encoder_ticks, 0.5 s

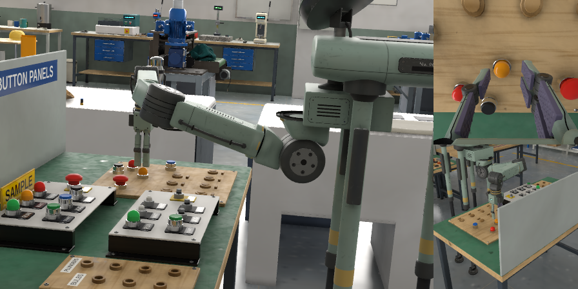R joints -10 107 88 86 73 93 103, 687 -313 62, -1 0 -100, -1 100 0, 46. Torso joints 618. Base. Camera 253 1642 532, 11 -97 -20, -99 -12 6
1930,3266,3054,3026,2875,3105,3225,46,618,0,0,2048

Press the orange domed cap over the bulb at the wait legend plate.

1941,3258,3064,3018,2887,3093,3226,46,618,0,0,2048
